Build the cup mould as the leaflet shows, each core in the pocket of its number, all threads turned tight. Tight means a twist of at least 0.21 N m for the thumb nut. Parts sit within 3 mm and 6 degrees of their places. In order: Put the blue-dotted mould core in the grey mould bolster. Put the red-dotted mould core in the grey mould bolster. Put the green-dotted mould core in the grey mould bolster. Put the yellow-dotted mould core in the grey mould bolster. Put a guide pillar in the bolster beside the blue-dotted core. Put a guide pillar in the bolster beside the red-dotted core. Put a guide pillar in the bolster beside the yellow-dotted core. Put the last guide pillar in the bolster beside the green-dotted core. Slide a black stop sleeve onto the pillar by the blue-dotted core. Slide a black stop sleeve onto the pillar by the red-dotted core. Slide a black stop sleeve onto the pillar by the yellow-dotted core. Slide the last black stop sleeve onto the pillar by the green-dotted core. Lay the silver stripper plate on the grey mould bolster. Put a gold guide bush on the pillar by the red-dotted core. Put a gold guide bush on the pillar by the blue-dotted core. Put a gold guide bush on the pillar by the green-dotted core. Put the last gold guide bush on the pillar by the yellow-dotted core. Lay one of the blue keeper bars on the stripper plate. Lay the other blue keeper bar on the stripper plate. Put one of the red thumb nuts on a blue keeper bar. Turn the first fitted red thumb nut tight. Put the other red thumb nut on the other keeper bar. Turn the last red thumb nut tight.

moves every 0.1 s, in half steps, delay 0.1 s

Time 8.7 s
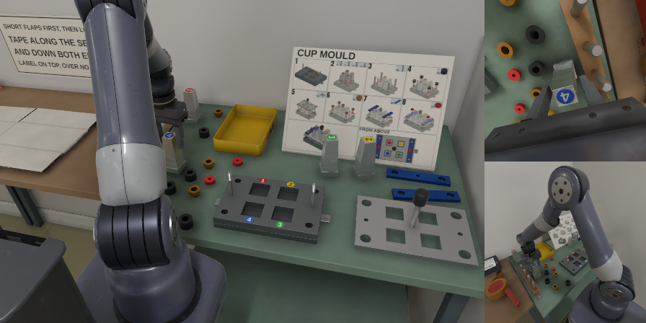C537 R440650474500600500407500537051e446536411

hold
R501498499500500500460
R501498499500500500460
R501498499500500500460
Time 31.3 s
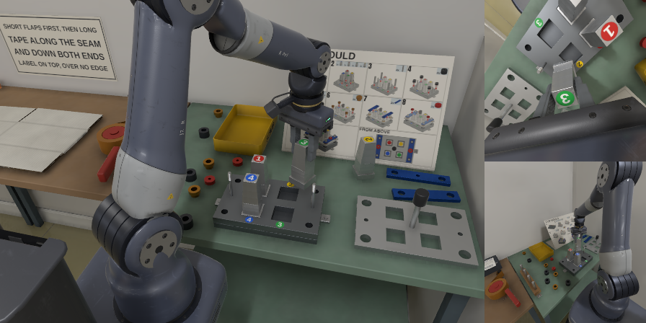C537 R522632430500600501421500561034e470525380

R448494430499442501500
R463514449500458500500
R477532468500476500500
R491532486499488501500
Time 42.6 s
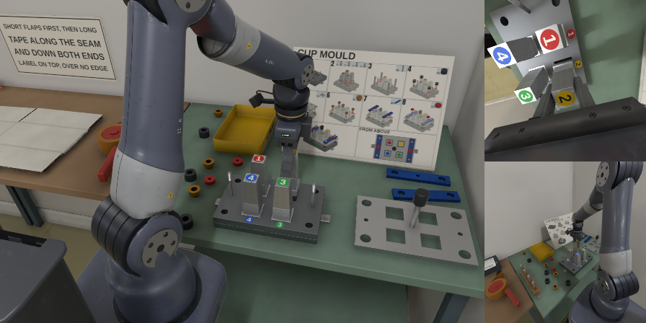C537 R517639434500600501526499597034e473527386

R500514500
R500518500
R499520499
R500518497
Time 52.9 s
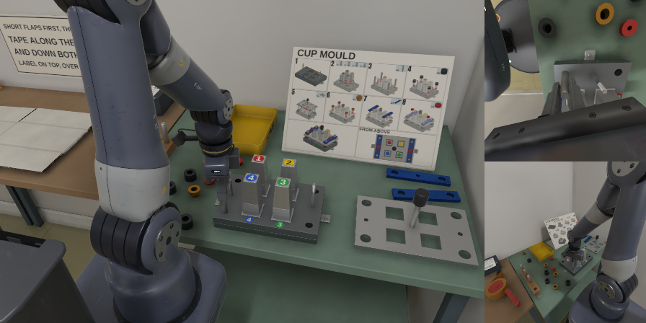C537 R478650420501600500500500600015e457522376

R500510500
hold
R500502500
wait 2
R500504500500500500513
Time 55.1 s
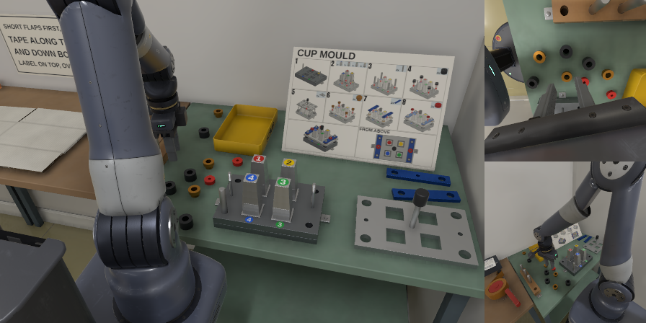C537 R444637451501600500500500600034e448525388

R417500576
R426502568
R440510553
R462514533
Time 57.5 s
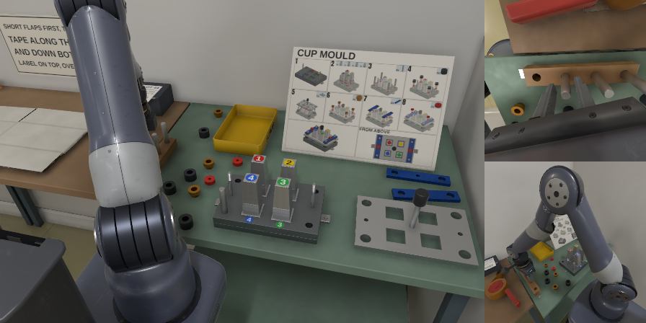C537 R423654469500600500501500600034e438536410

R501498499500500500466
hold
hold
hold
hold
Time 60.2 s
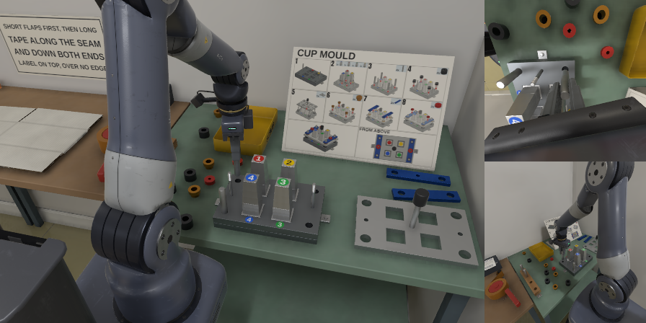C537 R486642448500600501501499600015e462526390

R500502500
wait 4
R499498499
hold
hold
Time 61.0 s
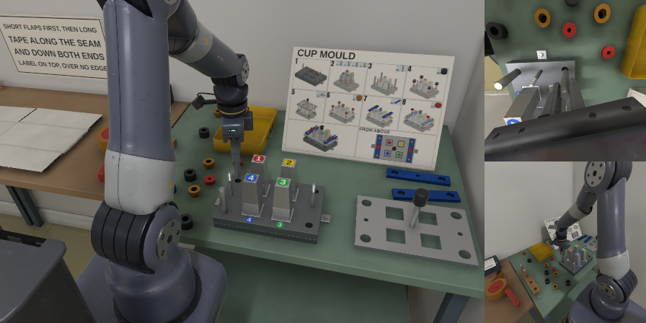C537 R486643448500600501501499600015e462527391

hold
R497508500
R494516500
R499518499
R504516498
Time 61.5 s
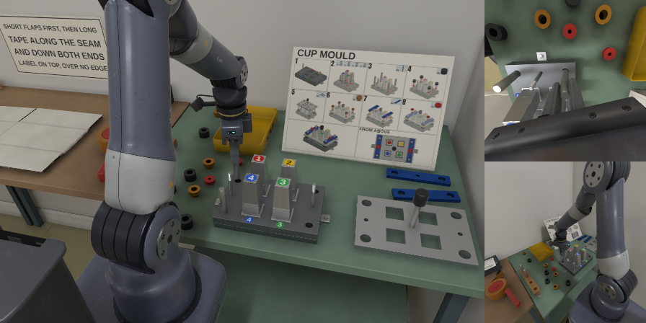C537 R485645448500600500501499600015e463527392

R504514498
R500510500
hold
hold
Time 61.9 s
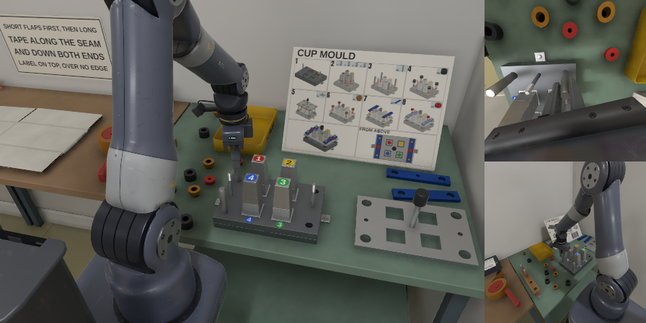C537 R486648448500600501501499600015e464528394

hold
R499508499500500500500
R499516499
R500514500
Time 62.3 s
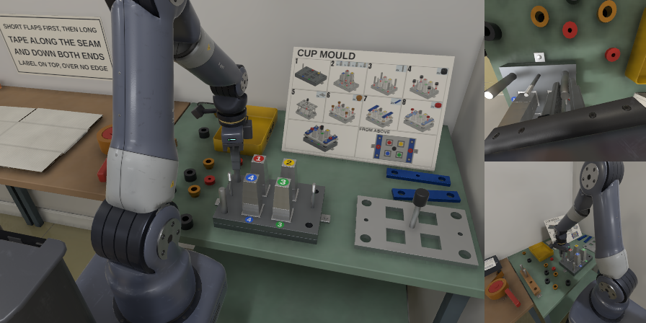C537 R486650448501600500501500600015e464529395

R501510499
hold
hold
hold
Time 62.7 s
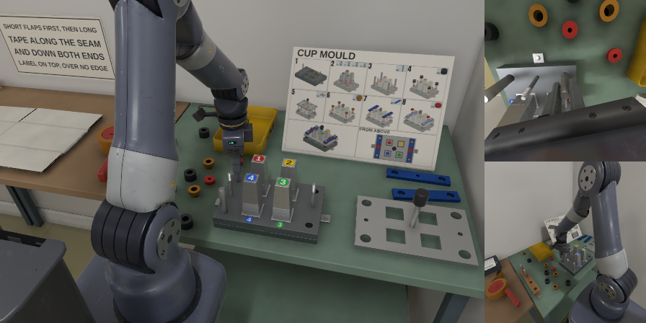C537 R486651448501600500501500600015e465529396

R499502499500500500513
hold
hold
R501500499
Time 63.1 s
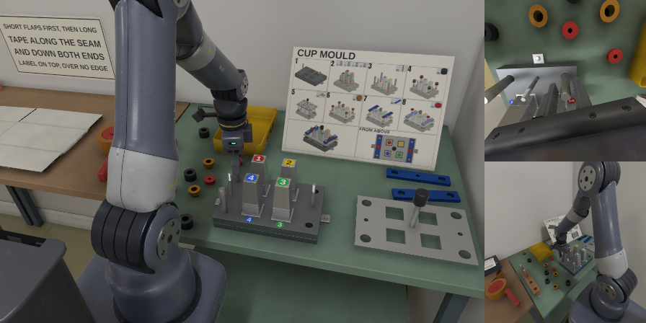C537 R485651448501600500501500600028e465529396

R501488499
R501468499
R492448503500500500506
R476434514
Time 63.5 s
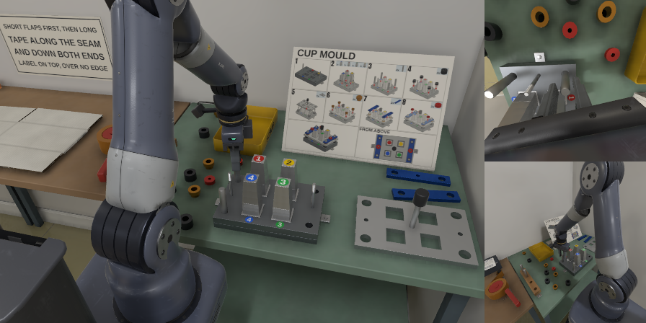C537 R485645448501600500501500600028e463527392

R454444529
R430470544
R413492553
R410498556
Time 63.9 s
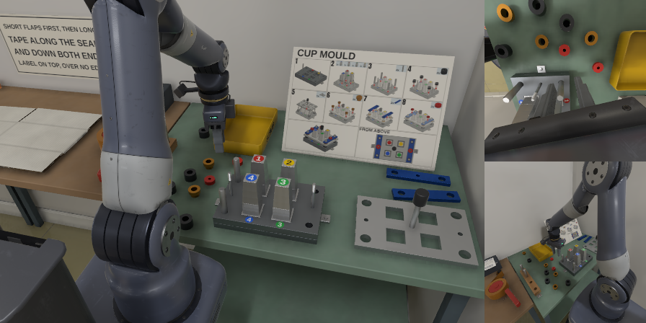C537 R471638457501600500501500600034e457527392

R407498556
R409498555
R412498555
R412498555
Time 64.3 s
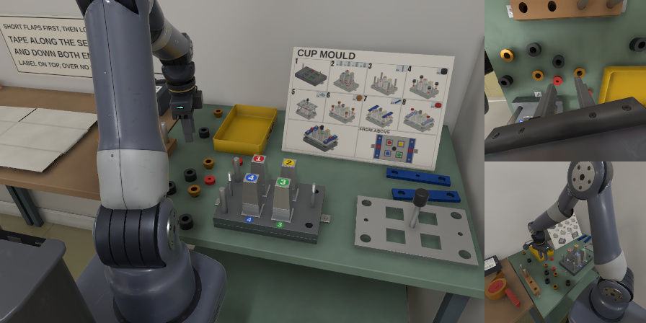C537 R453637467501600500501500600034e452529398

R412498555
R412498555
R421502547
R438510538
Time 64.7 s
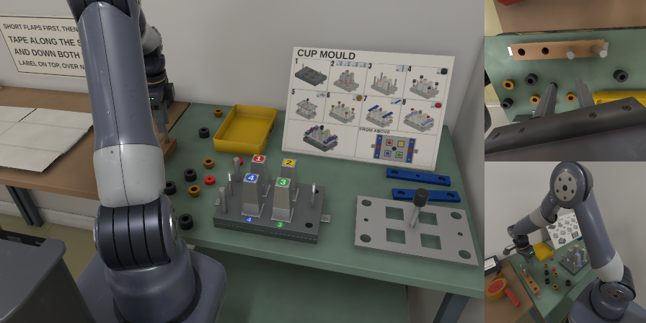C537 R432637480501600500501500600034e443535409

R461514524
R483514509
R497510500
hold
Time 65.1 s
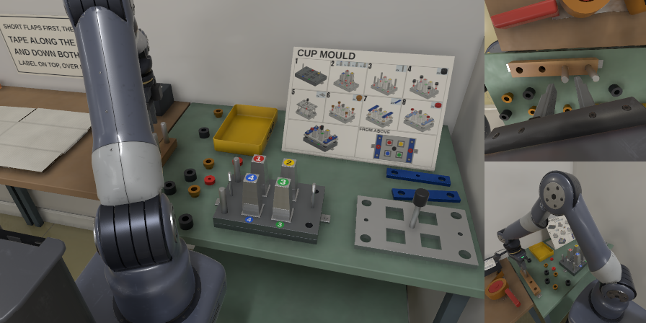C537 R426640484501600500501500600034e440538413

hold
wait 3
R504498498
hold
R503498497
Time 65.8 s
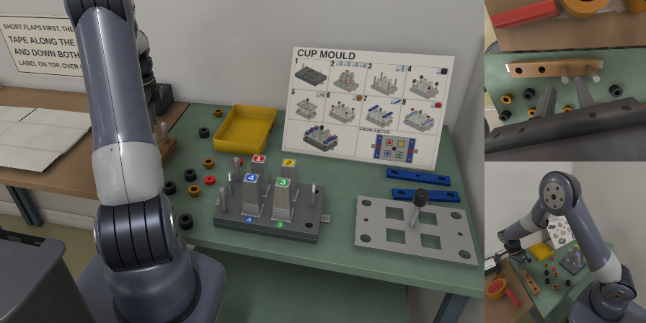C537 R426641484500600500501500600034e440538413

hold
hold
R500518497
R501538496
R501550496499498501500
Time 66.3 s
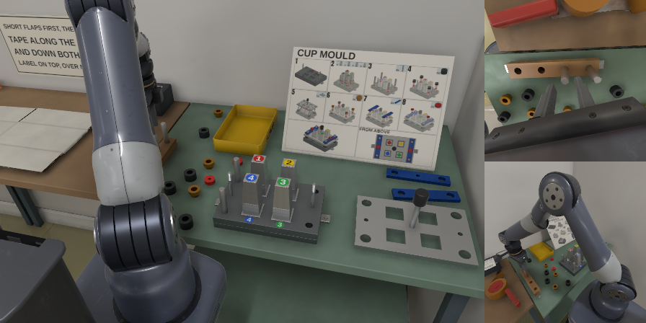C537 R426645483500600500501500600034e440539415

R503550497
R501538499
R501520499
R500508497
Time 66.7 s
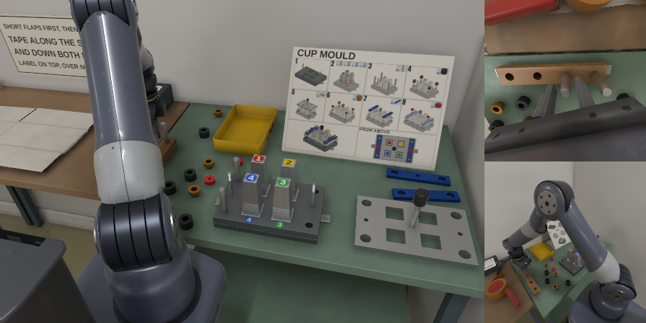C537 R427653483500600499500501600034e440542419

hold
hold
R501498499501500501466
hold
hold
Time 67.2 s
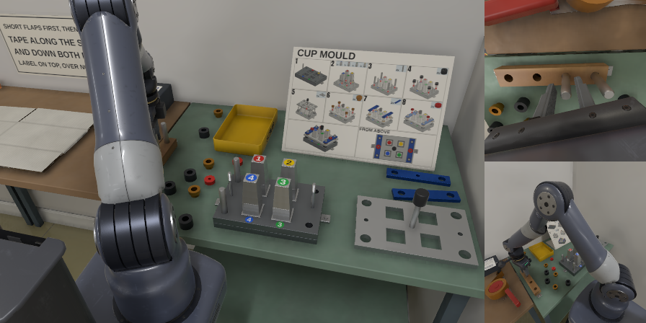C537 R426653483499600500500500600026e440542419

hold
hold
hold
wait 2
R501480499
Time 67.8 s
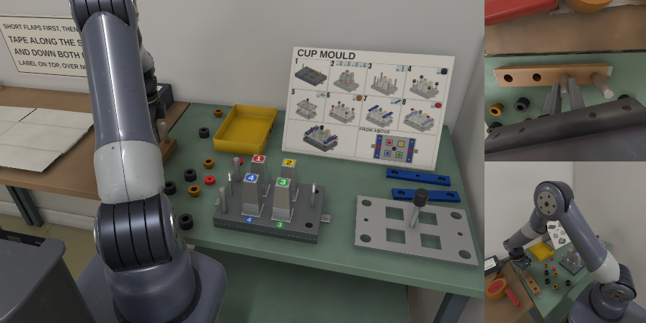C537 R426653483499600500500500600015e440542419

R503458497
R513440495
R529434492
R562448483
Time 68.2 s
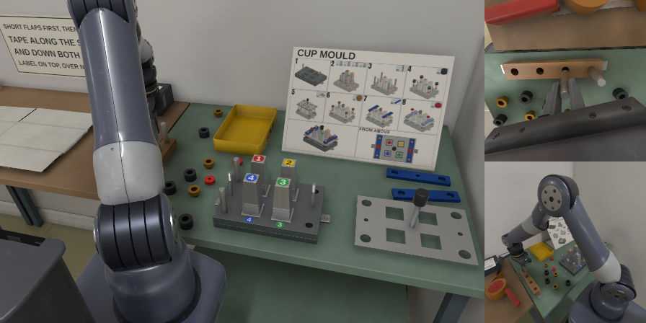C537 R429642483499600500500500600015e442537413

R591468475
R606476470
R609478470
R606480470
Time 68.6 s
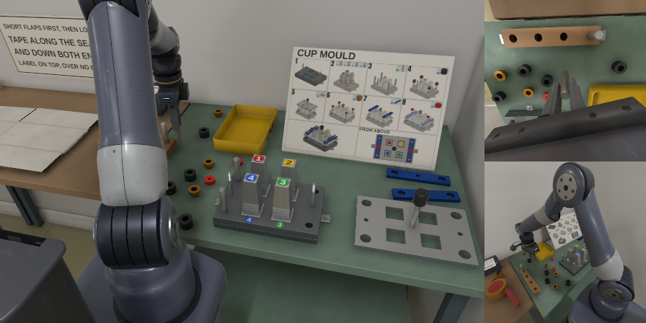C537 R451637478499600500500500600015e451533406

R608480469
R606478465
R603478462
R604478458
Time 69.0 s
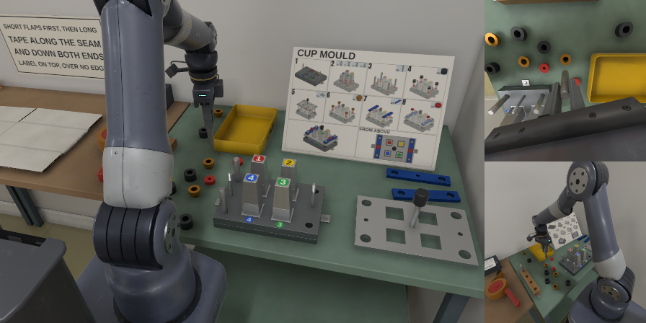C537 R473633471499600500500500600015e459530400

R602478455
R600478451
R598478447
R594480442
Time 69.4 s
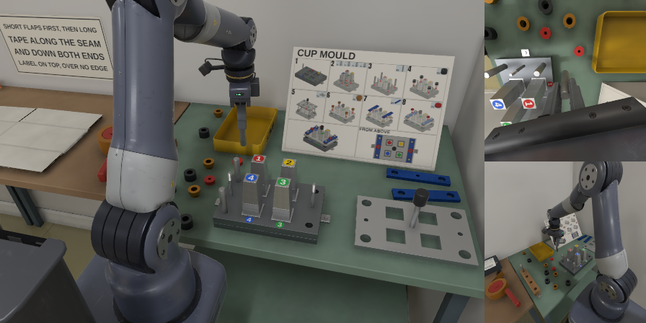C537 R495628461499600501500499600015e465528393

R592480441
R592478438
R591480437
R589490436
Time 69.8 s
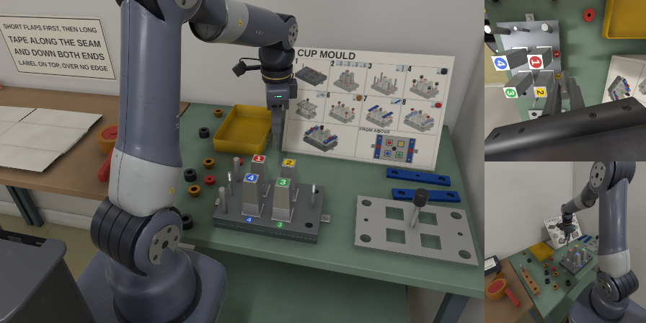C537 R513624450499600501500499600015e469527389

R588504437
R576536445
R559564457
R536576473
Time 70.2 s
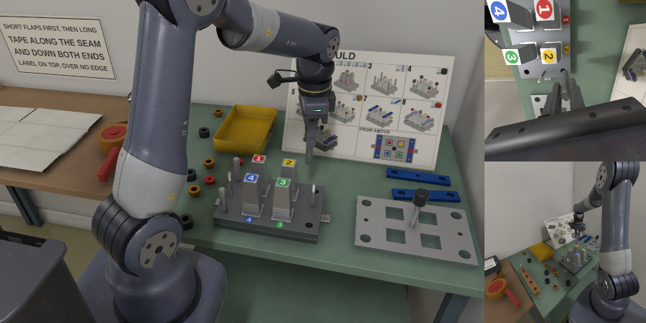C537 R532631436499600501500499600015e479530387

R515570489
R503548497
R499526499500500500500
hold
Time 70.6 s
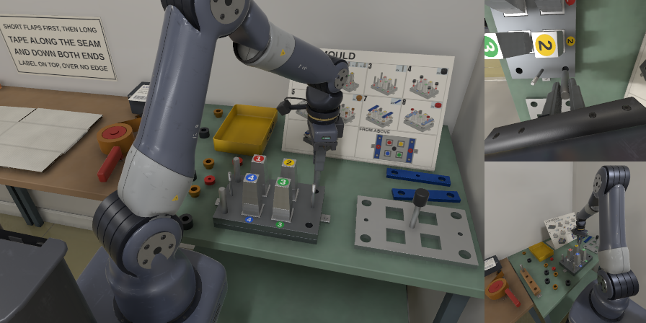C537 R534642435499600500500500600015e484533390

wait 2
R500498500
R500500500
R497508500
R494514500
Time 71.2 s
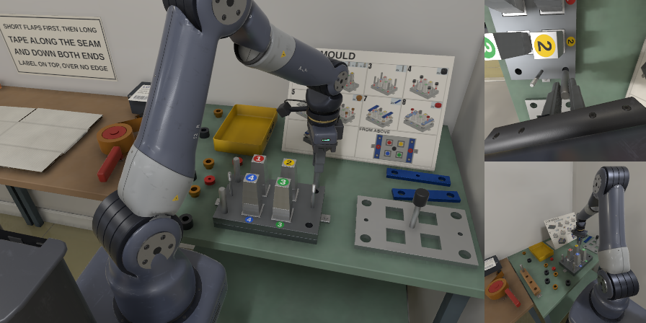C537 R534643435499600500500500600015e485533391

R497518500
R503516500
R503514500
R500508500501500499500
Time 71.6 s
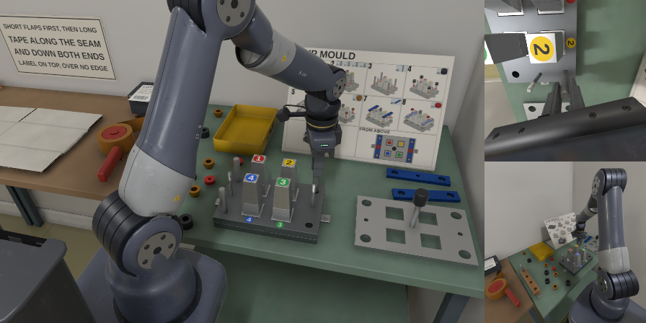C537 R534647435499600500500500600015e486534392

R499504499
hold
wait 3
R497498500
hold
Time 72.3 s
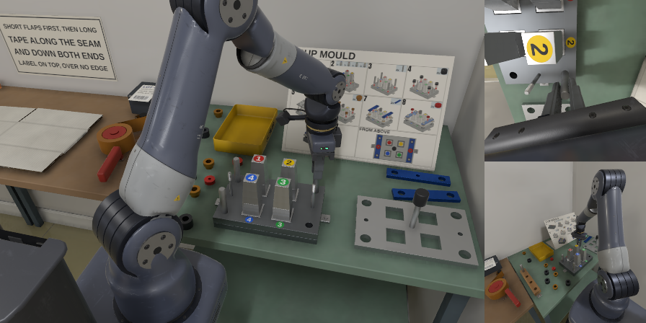C537 R534648435500600501500499600015e486534392

hold
hold
R497508500
R497516500
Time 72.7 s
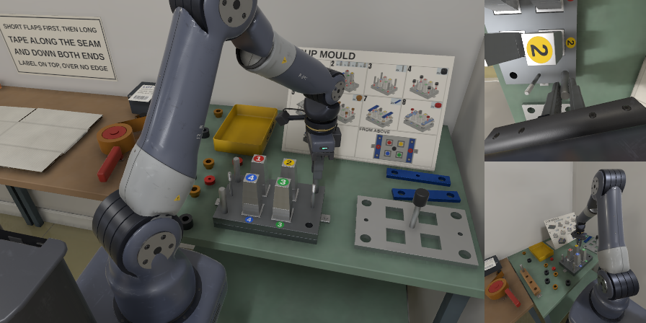C537 R534649435500600501500499600015e486534393

R497516500
R497510500
R497506500
hold
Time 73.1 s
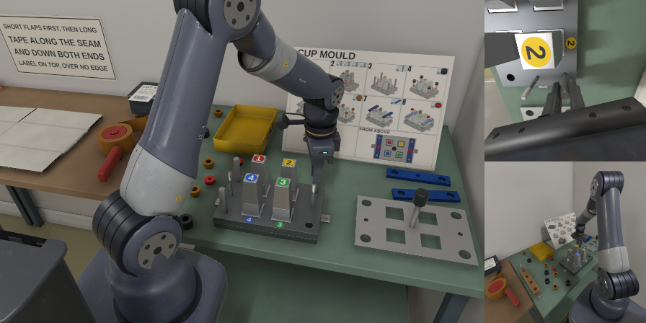C537 R534651435500600500500500600015e487535394

hold
R497504500501500501513
hold
R499502499
hold
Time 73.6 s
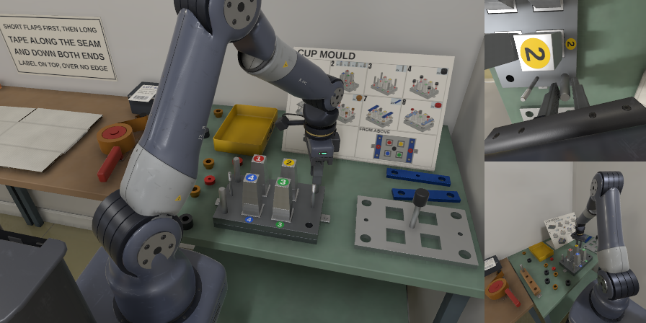C537 R534652435500600501500499600028e488536394

R500488497
R499470499
R496444502
R489420506
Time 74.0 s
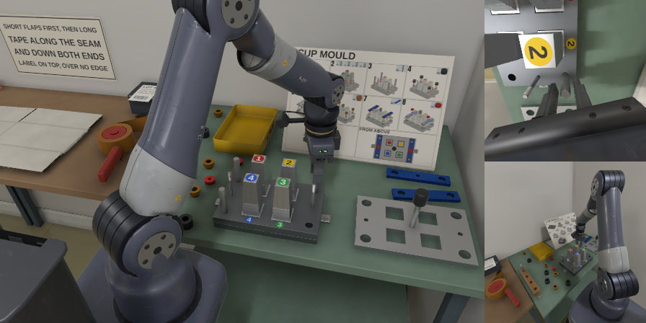C537 R533647435500600501500499600028e485533391

R470422518500500500506
R442448536
R423476548
R413494553
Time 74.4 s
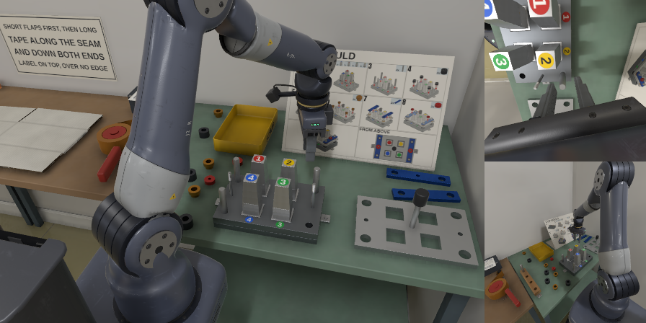C537 R525633441500600501500499600034e475529389

R412502555
R410504556500500500500
R410504553
R412502552
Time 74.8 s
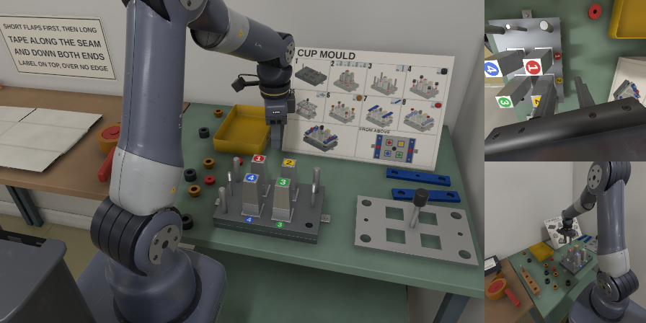C537 R505634453500600500500500600034e468528393

R412502555
R412504555
R412504555
R413502553
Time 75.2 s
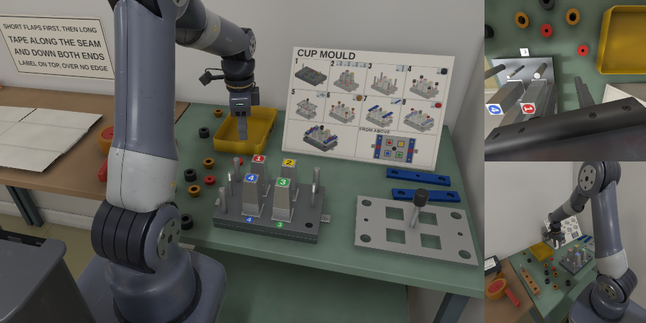C537 R485635465500600500500500600034e462530399

R413502553
R412502555
R413504553
R412502555
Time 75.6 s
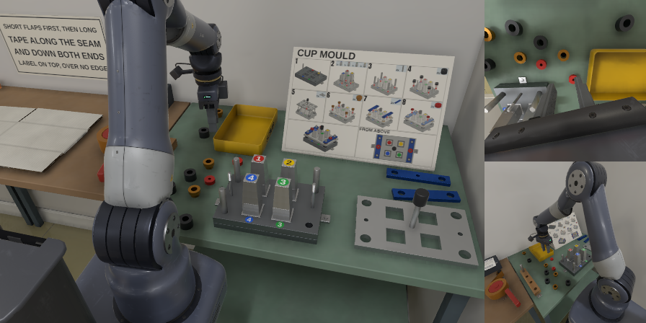C537 R466635476500600500500500600034e456533406

R413502556
R413502553
R413502553
R412502555
